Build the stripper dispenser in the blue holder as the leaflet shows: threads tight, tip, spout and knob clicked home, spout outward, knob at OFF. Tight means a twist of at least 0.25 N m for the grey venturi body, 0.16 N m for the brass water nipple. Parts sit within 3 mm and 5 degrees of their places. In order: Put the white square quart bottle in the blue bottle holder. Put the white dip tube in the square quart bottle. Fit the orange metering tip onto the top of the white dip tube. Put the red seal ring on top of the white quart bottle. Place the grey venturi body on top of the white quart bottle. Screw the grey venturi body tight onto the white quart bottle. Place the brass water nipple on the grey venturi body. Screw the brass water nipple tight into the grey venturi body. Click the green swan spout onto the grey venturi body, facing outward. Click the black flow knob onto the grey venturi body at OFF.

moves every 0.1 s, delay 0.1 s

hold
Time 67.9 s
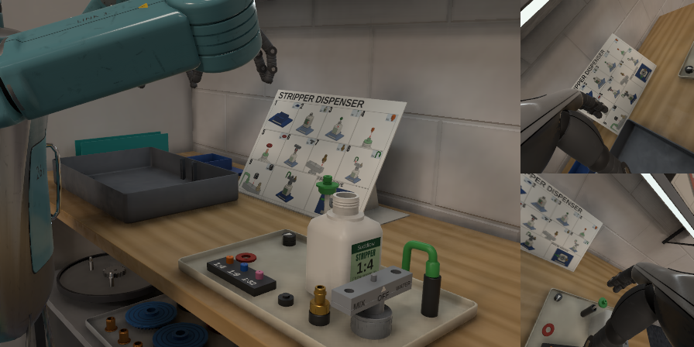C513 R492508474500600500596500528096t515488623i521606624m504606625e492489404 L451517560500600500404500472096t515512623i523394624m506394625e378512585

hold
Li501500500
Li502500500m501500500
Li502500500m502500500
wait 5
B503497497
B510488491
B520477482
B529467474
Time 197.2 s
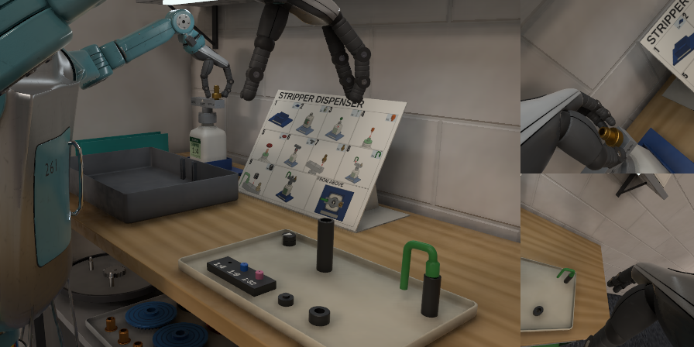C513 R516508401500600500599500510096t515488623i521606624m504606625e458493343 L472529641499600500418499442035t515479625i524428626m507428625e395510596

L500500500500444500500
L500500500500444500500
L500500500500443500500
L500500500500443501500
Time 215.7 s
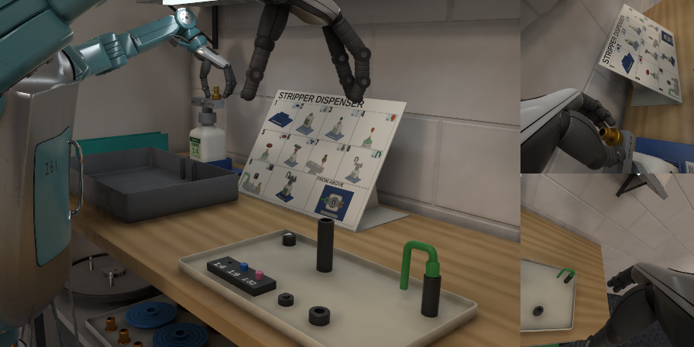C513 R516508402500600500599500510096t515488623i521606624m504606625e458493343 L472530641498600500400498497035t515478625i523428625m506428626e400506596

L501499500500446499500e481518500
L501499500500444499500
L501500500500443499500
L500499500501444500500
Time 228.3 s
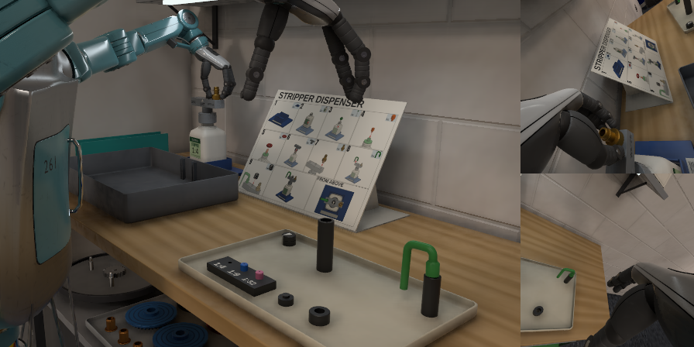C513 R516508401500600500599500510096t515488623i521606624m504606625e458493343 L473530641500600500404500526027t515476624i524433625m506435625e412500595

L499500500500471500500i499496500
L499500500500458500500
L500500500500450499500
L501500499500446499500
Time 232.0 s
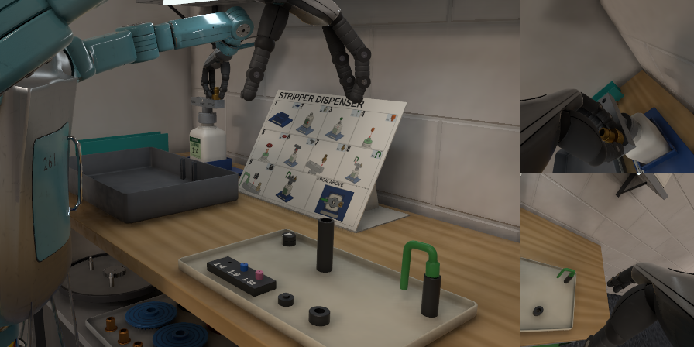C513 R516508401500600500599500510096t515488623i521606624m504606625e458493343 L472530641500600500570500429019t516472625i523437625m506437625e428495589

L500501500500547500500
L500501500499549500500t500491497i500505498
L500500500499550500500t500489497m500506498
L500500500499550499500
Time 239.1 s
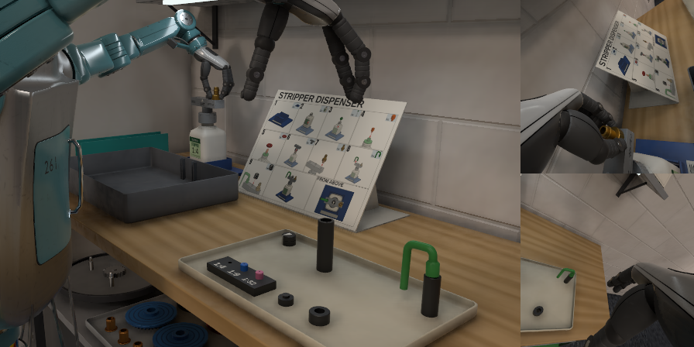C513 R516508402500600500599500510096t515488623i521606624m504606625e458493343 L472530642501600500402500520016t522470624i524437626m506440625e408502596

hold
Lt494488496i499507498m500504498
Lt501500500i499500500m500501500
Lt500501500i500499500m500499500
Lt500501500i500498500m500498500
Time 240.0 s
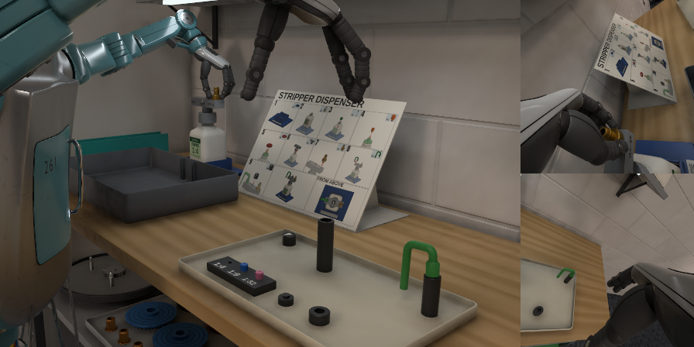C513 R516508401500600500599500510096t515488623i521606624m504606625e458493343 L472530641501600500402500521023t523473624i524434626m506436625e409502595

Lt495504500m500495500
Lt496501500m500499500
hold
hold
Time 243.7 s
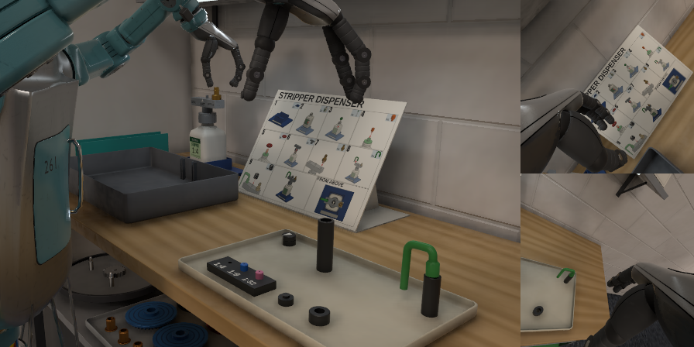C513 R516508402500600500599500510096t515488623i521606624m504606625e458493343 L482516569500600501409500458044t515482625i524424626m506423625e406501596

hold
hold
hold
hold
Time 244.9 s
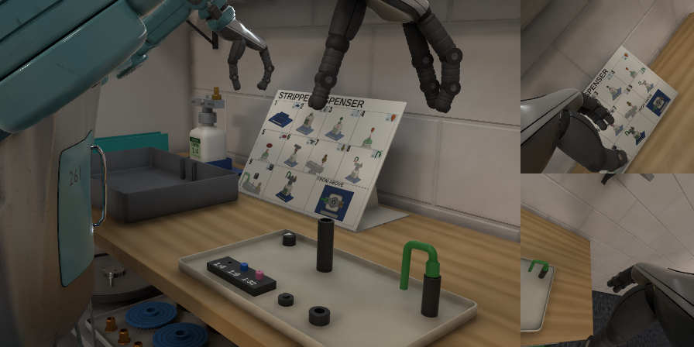C513 R537508376500600500599500510096t515488623i521606624m504606625e479493317 L502516543500600501409500458044t515482625i524424626m506423625e427501570

B523465500
B516476500
B508488500
hold
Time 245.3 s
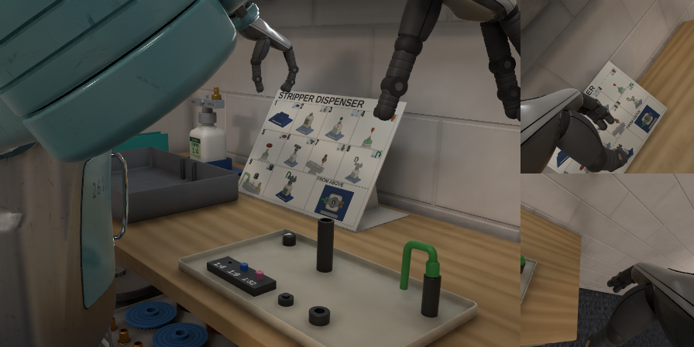C513 R546508365500600500599500510096t515488623i521606624m504606625e488493306 L512516532499600501409500458044t515482625i524424626m506423625e436501559

hold
hold
hold
hold
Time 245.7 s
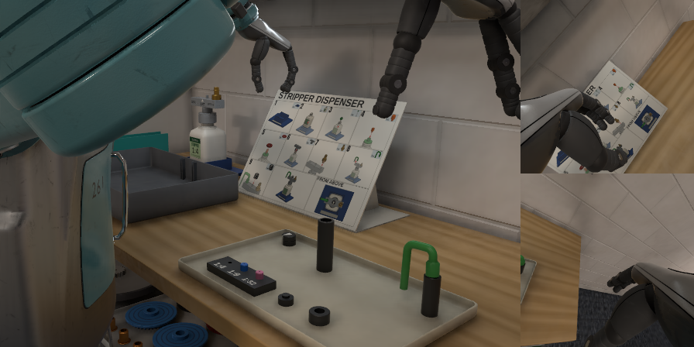C513 R545508366500600500599500510096t515488623i521606624m504606625e487493307 L511516533500600501409500458044t515482625i524424626m506423625e435501560

hold
L500500499
L503502494
L507505486500499500500
L513510475500498500500
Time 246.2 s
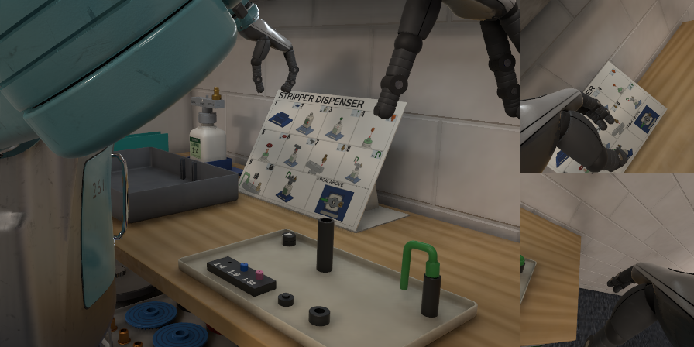C513 R545508366500600500599500510096t515488623i521606624m504606625e487493307 L512517531500600500410500457044t515482625i524424626m506423625e438501559

L519514464500497500500
L524517454500497500500
L527519448500497500500
L528520446500496500500e557492475
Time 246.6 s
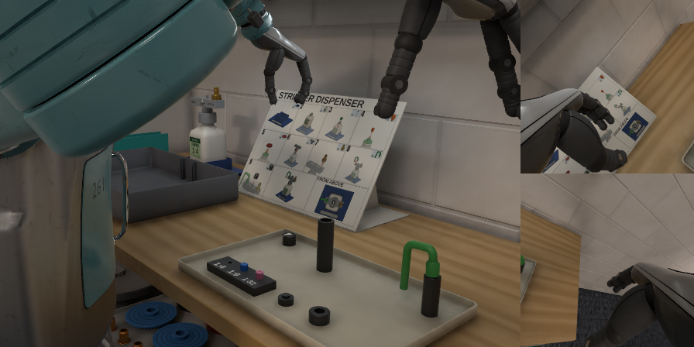C513 R545508366500600500599500510096t515488623i521606624m504606625e487493307 L520523515499600501411500454044t515482625i524424626m506423625e456498554

L529520445499496499500e555492470
L529520445499496499500
L528520445500496500500
L528520445500497500500
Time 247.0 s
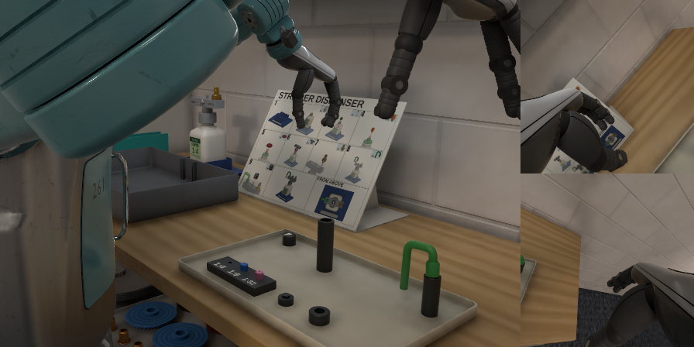C513 R545508366500600500599500510096t515488623i521606624m504606625e488493307 L531530495500600500414500449044t515482625i524424626m506423625e474496544

L528520444500497499500e541494452
L528520445500496499500e536493448
L528519445500496499500e532500446
L528521445499497499500e528508444
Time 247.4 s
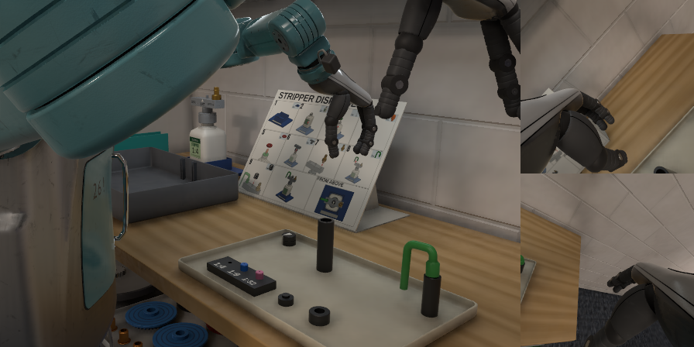C513 R545508366500600500599500510096t515488623i521606624m504606625e487492307 L544540468499600501418500443044t515482625i524424626m506423625e496495518

L529521445499497499500e523510442
L529520445499496499500e518512439
L528519446500496499500e512512437
L526518452500497499500
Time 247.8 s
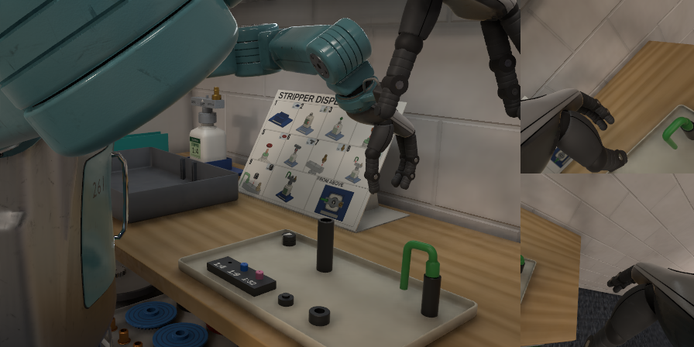C513 R545508366500600500599500510096t515488623i521606624m504606625e487493307 L556549445499600500421499439044t515482625i524424626m506423625e504500491

L522514459500498499500
L516511471
L511507481499499499500
L506503492
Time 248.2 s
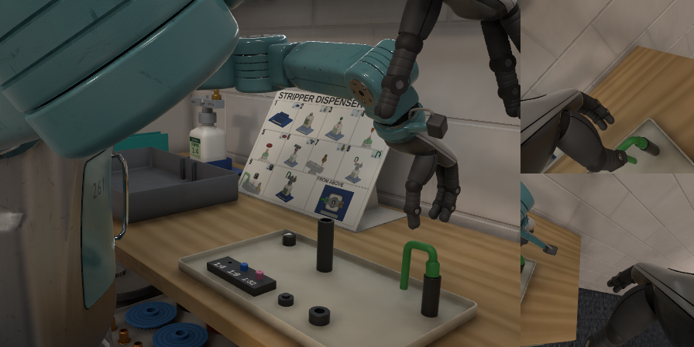C513 R545508365500600500599500510096t515488623i521606624m504606625e487493307 L564554430499600501423500437044t515482625i524424626m506423625e504504475

hold
hold
hold
hold
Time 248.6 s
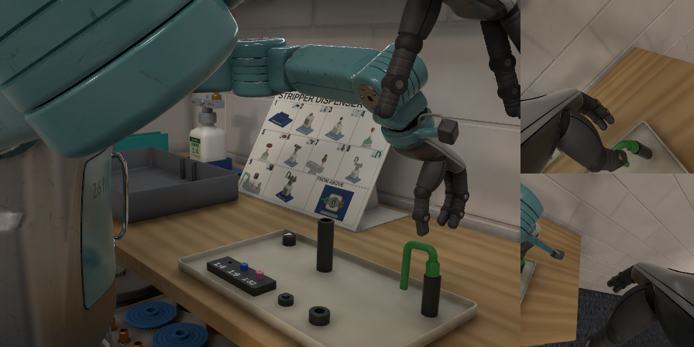C513 R545508366500600500599500510096t515488623i521606624m504606625e487493307 L565555428500600500423500436044t515482625i524424626m506423625e504504472

Re503505501 L501505500t500497500i500504499m500503500
L501510500i500503500m500501500
L501517501t501490499i500505499m500504499
L501521501501499500500t500498500i500501500m500501500
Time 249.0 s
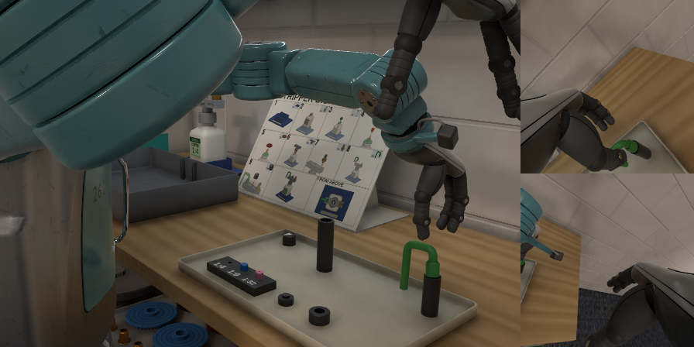C513 R545508366500600500599500510096t515488623i521606624m504606625e488494307 L566558428500600500423500436039t515480625i524427626m506425625e504507472

L500525501t500493498i500504499m500504499
L500525500t499503500i500499500m500501500
L500520500e500516500
L500514500t500504501e500515500
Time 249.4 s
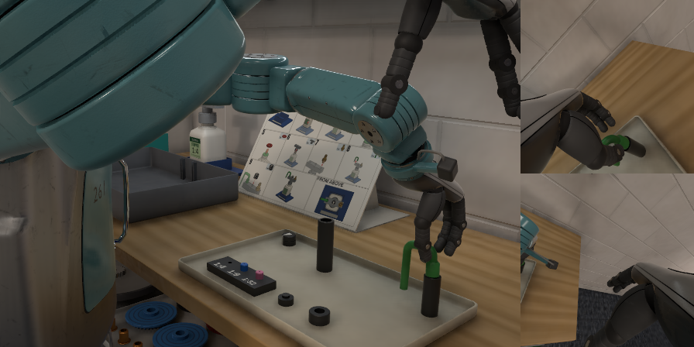C513 R545508366500600500599500510096t515488623i521606624m504606625e488494307 L566567428500600501424500435031t515475623i524429625m506428624e504512471

L500509500
L500505500
hold
L500501500
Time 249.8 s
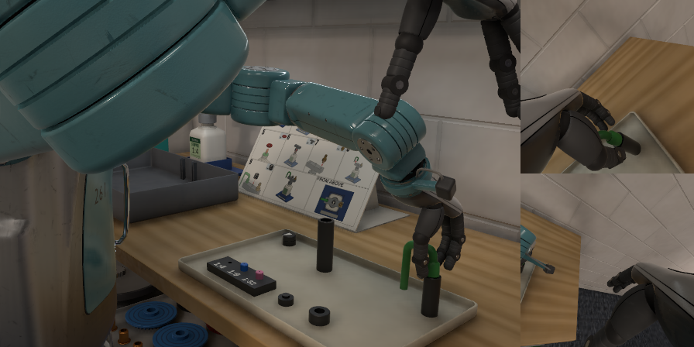C513 R545508366500600500599500510096t515488623i521606624m504606625e488494307 L566571428500600500424500435036t515479624i524428625m506428625e504516471

hold
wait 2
Lt500495500i500504500m500504500
hold
Lt500495500i500504500
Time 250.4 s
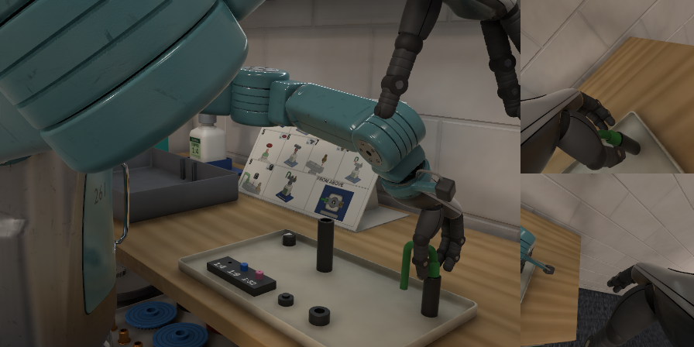C513 R545508366500600500599500510096t515488623i521606624m504606625e488494307 L566571428500600501424500435031t515476624i524430625m506430625e504516471

Lt500496500i500504500m500504500
Lt500496500i500504500
Lt500496500i500504500m500504500
Lt500496500i500504500m500504500
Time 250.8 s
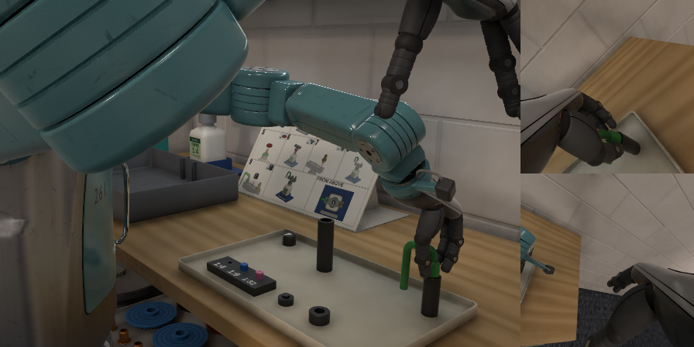C513 R545508366500600500599500510096t515488623i521606624m504606625e488494307 L566571428500600501424500435021t515471624i524435625m506434625e504516471

Lt500496500i500504500m500504500
Lt500501500i500504500m500504500
Li500504500m500504500
Li500504500m500504500
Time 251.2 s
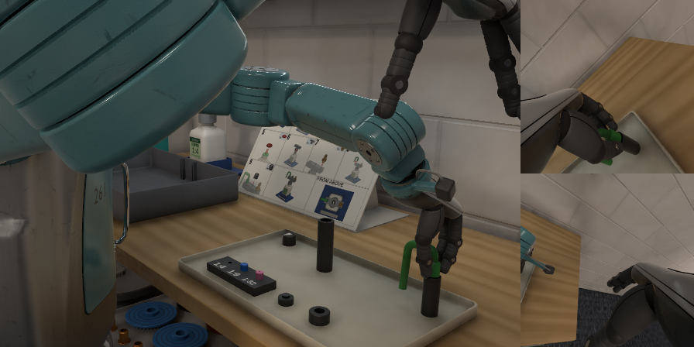C513 R545508366500600500599500510096t515488623i521606624m504606625e488494307 L566571428500600501424500435015t515470625i524440625m506440625e504516471

Li500505500m500504500
Lt500499500i499500500m500499500
Lt500491498i499502499m500502499
L500498499t501483495i499506497m500505497
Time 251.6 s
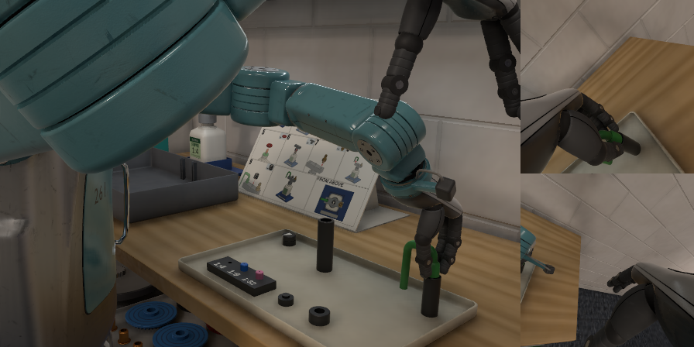C513 R545508366500600500599500510096t515488623i521606624m504606625e488494307 L566571428500600501424500435014t515471625i524442626m506441625e504516471

L500496500t502480493i499509496m500509496
L500490500t502482494
L500484500t502482494i498509497m499509496
L500482500
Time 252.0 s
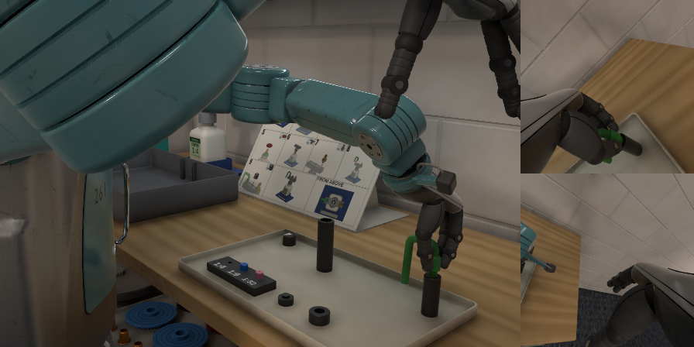C513 R545508366500600500599500510096t515488623i521606624m504606625e488494307 L566567428500600501424500435011t515467624i524442625m507442625e504514472

L500485500
L500490500
hold
L500499500
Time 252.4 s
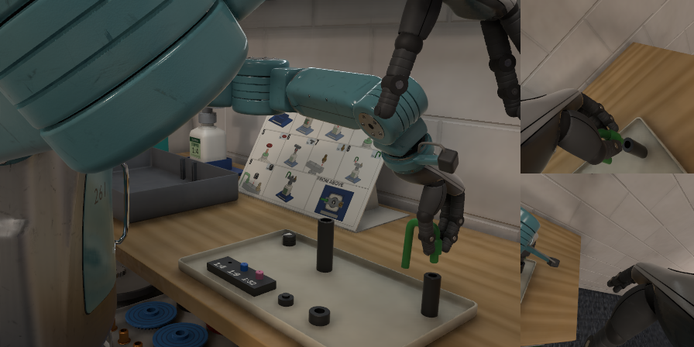C513 R545508366500600500599500510096t515488623i521606624m504606625e488494307 L566563428500600500424500435011t515468624i524442625m506442625e504512472

hold
hold
L498498507
L495495515
L491490528
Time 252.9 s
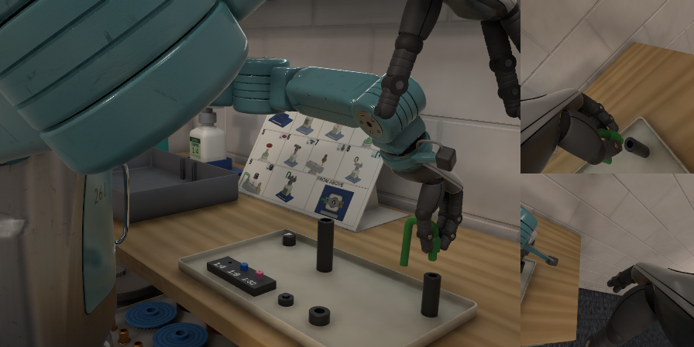C513 R545508365500600500599500510096t515488623i521606624m504606625e488494307 L565562431500600501424500435011t515468624i524442625m506442625e505512476

L487486538e502490547
L483483548e498487556
L480481555e493488561
L479479559e487490562
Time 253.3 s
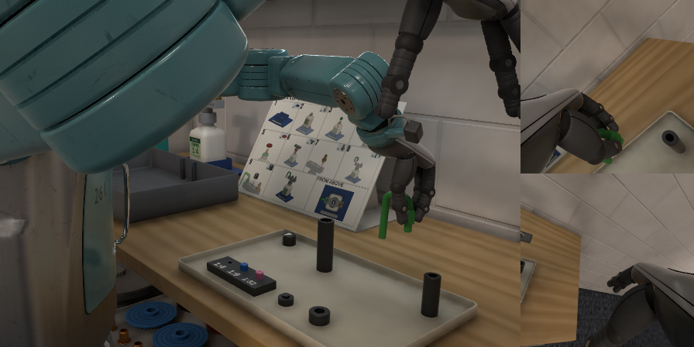C513 R545508366500600500599500510096t515488623i521606624m504606625e488494307 L558555450501600500424501436010t515468624i524442625m506442625e504507498

L479479559e482491560
L480479559e477481556
L480480558e472479553
L481481552e471485546
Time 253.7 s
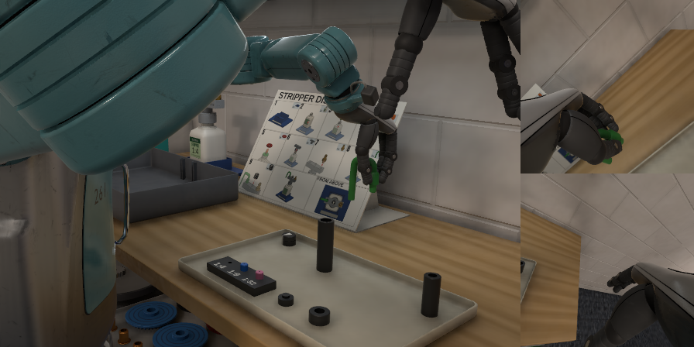C513 R545508366500600500599500510096t515488623i521606624m504606625e488494307 L550546475501600500424501436010t515468624i524442625m506442625e494501523

L484484544e474492536
L489489532
L493493521
L496496510
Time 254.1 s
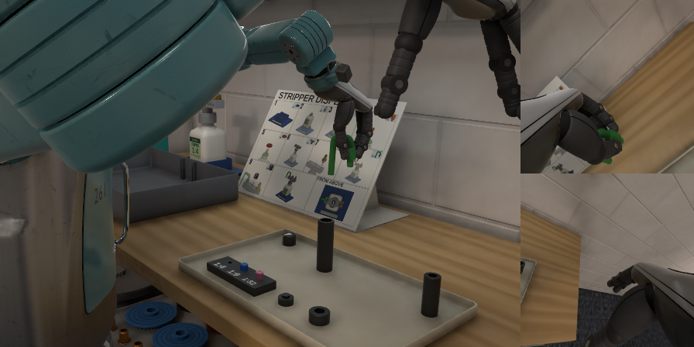C513 R545508366500600500599500510096t515488623i521606624m504606625e488494307 L545541488500600500424500435010t515468624i524442625m506442625e487499533

hold
hold
hold
B498503500
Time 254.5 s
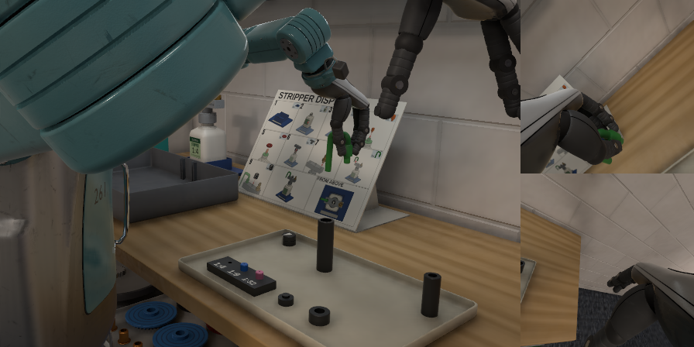C513 R545508366500600500599500510096t515488623i521606624m504606625e488494307 L544541490500600500424500435010t515468624i524442625m506442625e485499535

B494510500
B487519500
B481529500
B476537501
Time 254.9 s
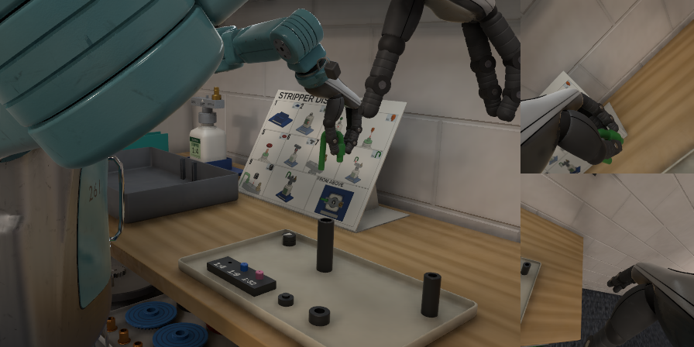C513 R540508372500600500599500510096t515488623i521606624m504606625e483494314 L538541497500600501424500435010t515468624i524442625m506442625e479499542

B471544501
B468549501
L499500501 B466552500
B465553500
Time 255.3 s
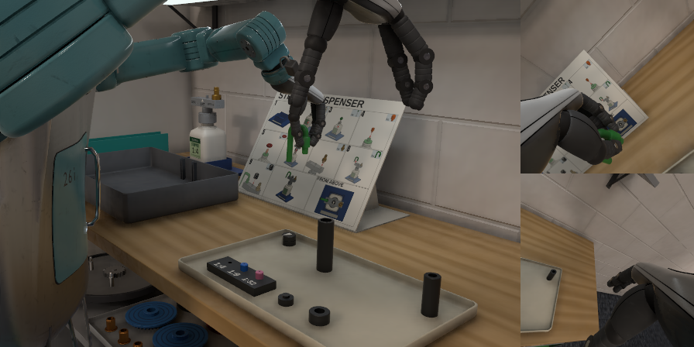C513 R526508390500600500599500511096t515488623i521606624m504606625e471494329 L524541514500600501424500435010t515468624i524442625m506442625e468499556

B466552501
B468549501
B471544500
B475538500
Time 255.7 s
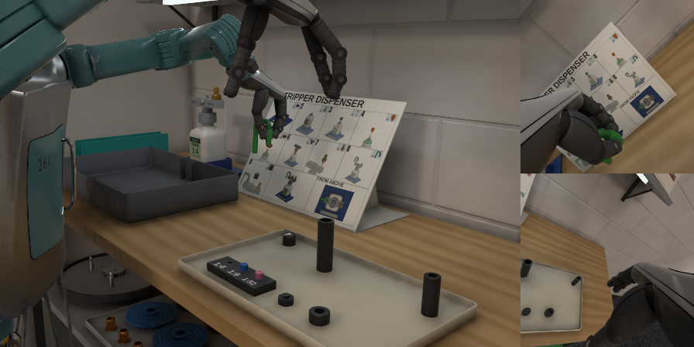C513 R507508414500600500599500511096t515488623i521606624m504606625e450494355 L505541538500600500424500435010t515468624i524442625m506442625e446499582

B480531501
B485522501
B492511500
hold
